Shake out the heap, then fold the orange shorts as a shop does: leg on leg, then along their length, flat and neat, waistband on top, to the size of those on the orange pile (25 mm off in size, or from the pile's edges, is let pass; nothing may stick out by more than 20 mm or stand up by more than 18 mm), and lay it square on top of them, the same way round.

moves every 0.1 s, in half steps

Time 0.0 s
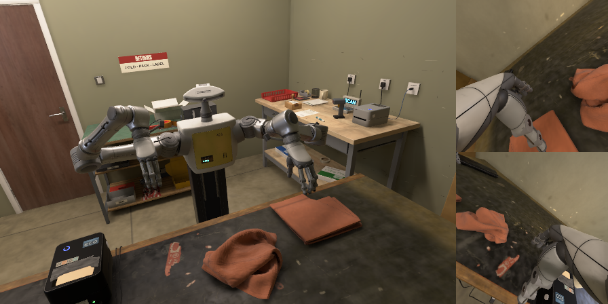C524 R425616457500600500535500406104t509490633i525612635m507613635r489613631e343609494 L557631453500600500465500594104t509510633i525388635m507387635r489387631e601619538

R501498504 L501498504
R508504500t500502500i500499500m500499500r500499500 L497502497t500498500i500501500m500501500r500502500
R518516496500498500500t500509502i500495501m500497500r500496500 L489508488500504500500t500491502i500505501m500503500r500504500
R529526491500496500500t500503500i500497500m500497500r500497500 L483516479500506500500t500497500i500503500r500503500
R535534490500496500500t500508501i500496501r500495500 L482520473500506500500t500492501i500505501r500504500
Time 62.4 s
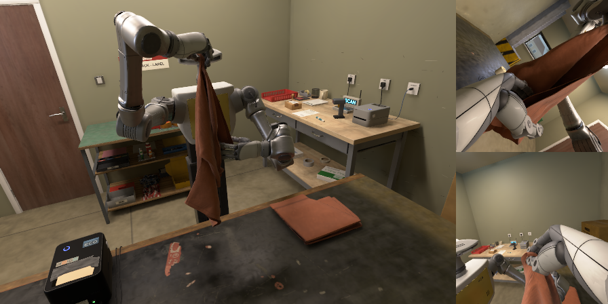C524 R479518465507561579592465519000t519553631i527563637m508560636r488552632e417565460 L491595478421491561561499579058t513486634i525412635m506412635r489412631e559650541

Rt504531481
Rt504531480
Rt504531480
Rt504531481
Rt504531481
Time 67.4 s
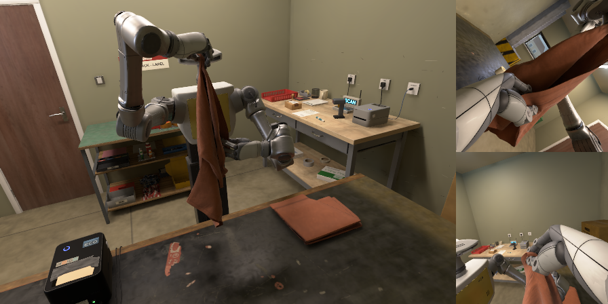C524 R479518465507561579592465519000t519553631i527563637m508560636r488552632e417565460 L491595478421491561561499579000t519449630i530438635m506440634r489442632e559650541

Rt504531481 Lt503470483m500511495r500502500
Rt504531480 Lt503470482
Rt504531480 Lt503470482i492526488
Rt504531481 Lt503470482m500512495r500501499
Rt504531481 Lt503470482i492527488
R496498501500504500500t504531481 L505496503500496498500t504470481r500501500
R491498496500510500500t504531480 L513490503497492495500t504469481i492528487m499513494
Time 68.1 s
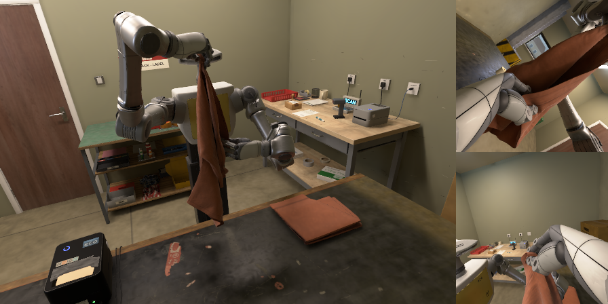C524 R478519464509561579592465517000t519553631i527563637m508560636r488552632e416565460 L491595478420492559559499580000t519448631i528437636m507441635r489445631e560650541

R486500491500514498500t504531480 L521486503496488491500t504469481r500501500
R481502490500516498500t504531481 L525482502496486491500t504469481
R481502488498518500500t504531481 L527482500495484489500t504468481m498513494
R480502484498520500500t504531480 L527480500495484489500t504468481
R480504484498520500500t504531480 L529480500495482489500t504468481
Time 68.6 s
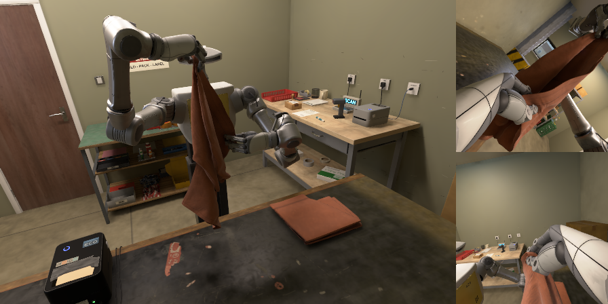C524 R474520460521562576594465502000t519553631i527563637m508560636r488552632e408568460 L498591477412502548548497588000t519448631i527436637m506441635r489446631e567647542

R477506483498522500500t504531480 L531478499495482487500t504468480i493529486r500501500
R477506481498524499500t504531480 L533476499495480487500t504468480m500513493
R475506479498526499500t504531480 L532476497495478487500t504468480
R474508477498526500500t504531480 L532474497494478485500t504468480
R476508477498526500500t504531480 L532472495494476483500t504468480
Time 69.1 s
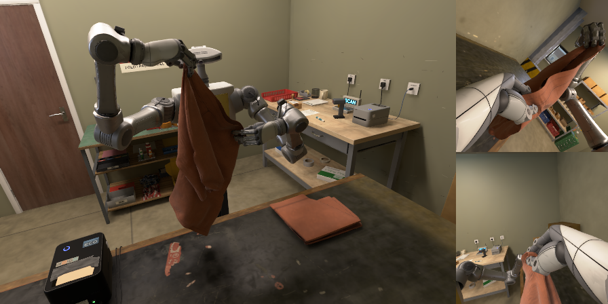C524 R469522454536563569592464485000t519553631i527563637m508559636r488552632e397571462 L505586475407514533533496594000t519448631i527436637m506441635r489447631e576642544

R476510475498528500500t504531480 L533472492494476483500t504468480
R476510475498530500500t504532480 L533472490492474483500t504468480
R475510473498532499500t504532480 L529470491492474483500t504468480i493530486
R475512473498532499500t504532480 L526470490494474483500t504468480
R475512471498532500500t504532480e452510515 L525470486494474481500t504468480
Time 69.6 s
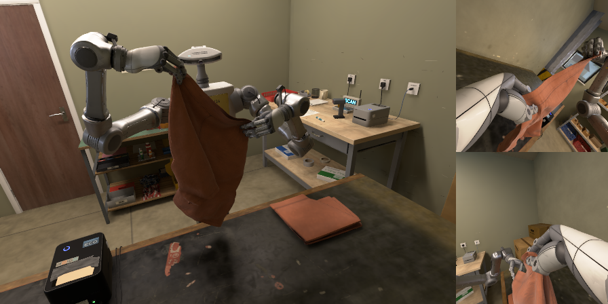C524 R463526445554563555584464459000t519553631i526563637m507559636r488552632e384576465 L513579470405531508508499600000t519448631i527436637m506441635r489447631e585634545

R477514471498532500500t504532480e453512517 L523470482492472481500t504468480
R477514471496532501500t504532480e455512519 L520470481492472481500t504468480
R479516470496532501500t504532480 L516470480494472481500t504468480
R480514468498532500500t504532480 L515466478494474481500t504468480
R480516468498532500500t504532480 L513466476492474483500t504468480
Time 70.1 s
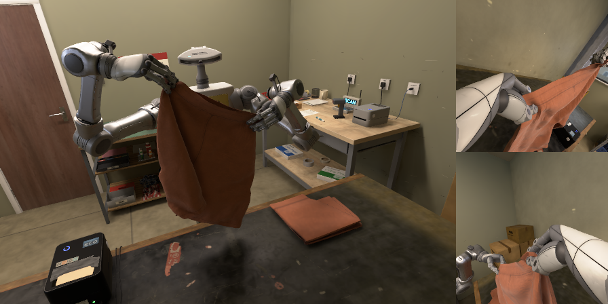C524 R458530436566564538571463440000t519553631i526563637m507559636r488552632e372579470 L518573463412546485486505599000t519448631i527436637m506441635r489447631e589624541

R483518469498532500500t504532480 L513468474492476485500t504468480
R483518469498532500500t504532480 L510470473492476485500t504468480
R485518469498532500500t504532480 L510470471494476485500t504468480
R486518468498530500500t504532480 L510470471494478485500t504468480
R486520468498530500500t504532480 L510470471494478485500t504468480
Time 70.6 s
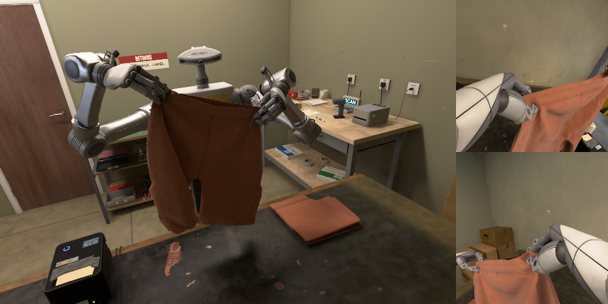C524 R454536425574565516550463422000t519553631i526563637m507559636r488552632e364582475 L521566454426556464466515593000t519448631i527436637m506441635r489447631e589614534

R488522468499530502500t504532480 L510470471492478485500t504468480
R490520467499528502500t504532480 L509470469493478487500t504468480
R491518469498528500500t504532480 L509472469495480487500t504468480
R491522471498528500500t504532480 L509474469495480487500t504468480
R491520471500526500500t504532480 L508474472493480487500t504468480
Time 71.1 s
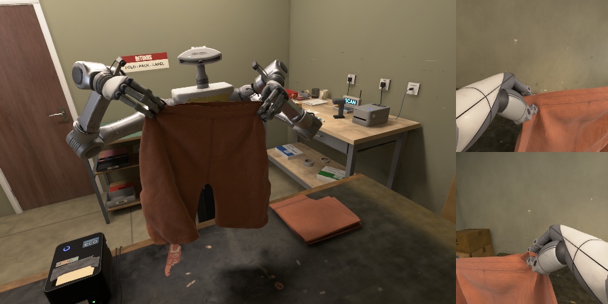C524 R451542415576565497529462412000t519553631i526563637m507559636r488552632e359584478 L523559444441563449453524585000t519448631i527436637m506441635r489447631e586604527

R493518471500524502500t504532480 L506474472493482489500t504468480
R493518471499524502500t504532480 L506476472495482489500t504468480
R494518475499524502500t504532480 L506478474495482489500t504468480
R495518477499522502500t504532480 L506478474496484491500t504468480
R495516477499520502500t504533480 L505478476496486491500t504468480
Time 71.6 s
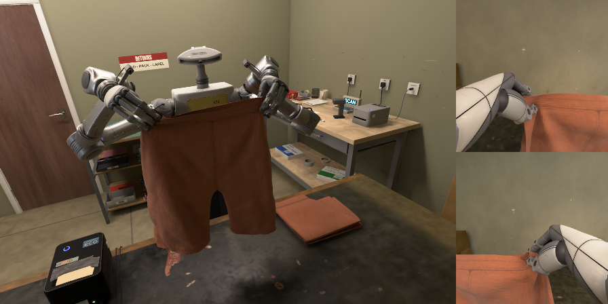C524 R450547408573566484513462408000t519552631i526563637m507559636r488552632e359587478 L524555436454566440445532577000t519448631i527436637m506441635r489447631e582596521

R495514479498518500500t504533480 L505480478496486491500t504468480
R495512481500516500500t504533480 L506482480496486493500t504468480
R496512482500516502500t504533479 L506482482495488495500t504468480
R495508487499512502500t504533479 L506488488497492497500t504468480
Rt504533479 L506492499498496499500t504468480
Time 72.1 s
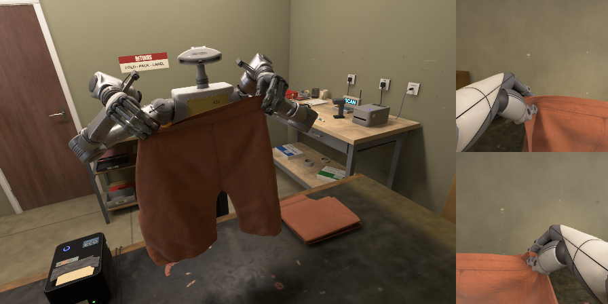C524 R450551402570566473501461408000t519552631i526563637m507559636r488552632e361589477 L524551429465567434440538570000t519448631i527436637m506442635r489447631e578590518

Rt504533479 Lt504468480
Rt504533479 Lt504468480
Rt504533479 Lt504468480
Rt504533479 Lt504468480
Rt504533479 Lt504468480
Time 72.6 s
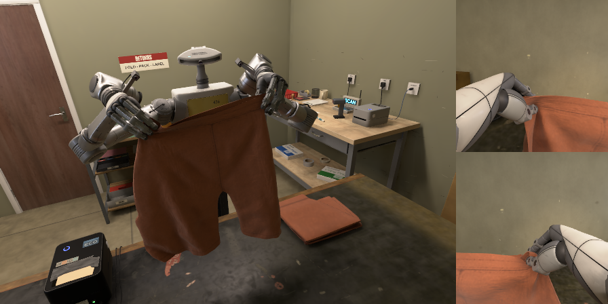C524 R450551402570566473501461408000t519552631i526563637m507559636r488552632e361589477 L524551429465566434440538570000t519448631i527436637m506442635r489447631e578590517

Rt504533479 Lt504468480
Rt504533479 Lt504468480
Rt504533479 Lt504468480
Rt504533479 Lt504468480
Rt504533479 Lt504468480
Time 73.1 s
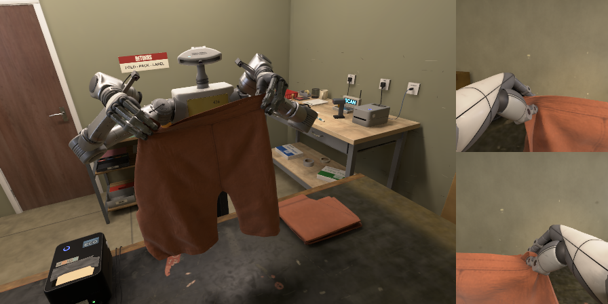C524 R450551402570566473501461408000t519552631i526563637m507559636r488552632e361589477 L524551429465566434440538570000t519448631i527436637m506442635r489447631e578590517

Rt504533479 Lt504468480
Rt504533479 Lt504468480
Rt504533479 Lt504468480
Rt504533479 Lt504468480
Rt504533479 Lt504468480
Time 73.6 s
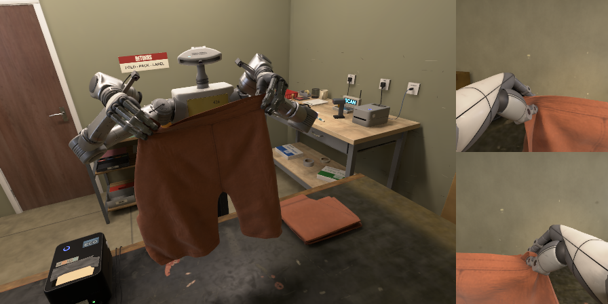C524 R450551402570566473501461408000t519552631i526563637m507559636r488552632e361589477 L524551429465566434440538570000t519448631i527436637m506442635r489447631e578590517

Rt504533479 Lt504468480
Rt504533479 Lt504468480
Rt504533479 Lt504468480
Rt504533479 Lt504468480
Rt504533479 Lt504468480
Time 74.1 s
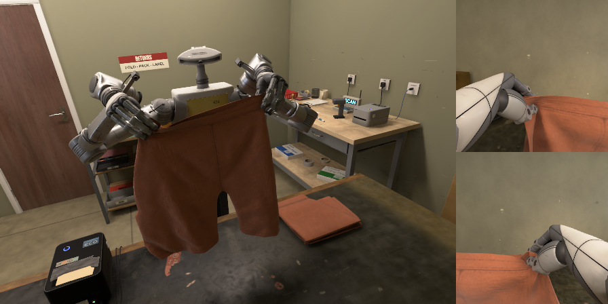C524 R450551402570566473501461408000t519552631i526563637m507559636r488552632e361589477 L524551429465566434440538570000t519448631i527436637m506442635r489447631e578590517

Rt504533479 Lt504468480
Rt504533479 Lt504468480
Rt504533479 Lt504468480
Rt504533479 Lt504468480
Rt504533479 Lt504468480
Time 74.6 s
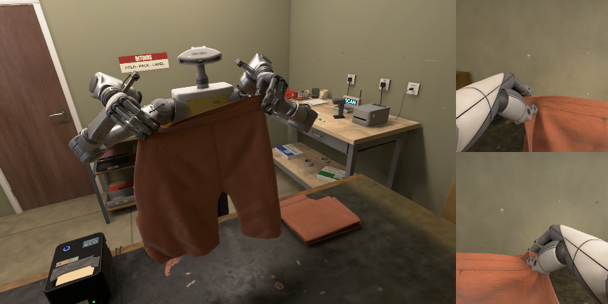C524 R450551402570566473501461408000t519552631i526563637m507559636r488552632e361589477 L524551429465566434440538570000t519448631i527436637m506442635r489447631e578590517

Rt504533479 Lt504468480
Rt504533479 Lt504468480
R489484505t504533479 L497484505t504468480
R476456510t504533479 L470458505t504468480
R466414520498504500500t504533479 L454416515498496499500t504468480
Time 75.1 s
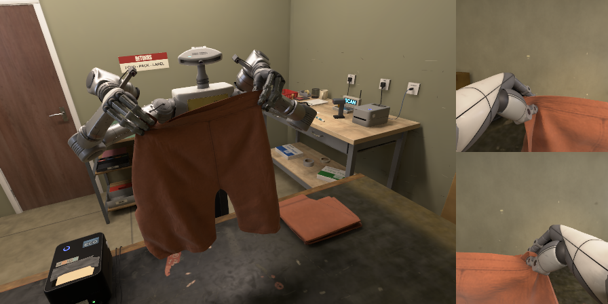C524 R447546402570566473500461408000t519552631i526563637m507559636r488552632e360587477 L520546429466566434439538570000t519448631i527436637m506442635r489447631e575587516

R467368536491510498500t504533479 L457368535491490496500t504468480
R479368544489510496500t504533479 L475368543487490497500t504468480e470404484
R495418532491506498500t504533479i493468485 L493420532t504468480
R514530491502496501500t504533479 L516534490503504503500t504468480
R531674429518484508500t504533479 L535674430518516508500t504468480e528622516
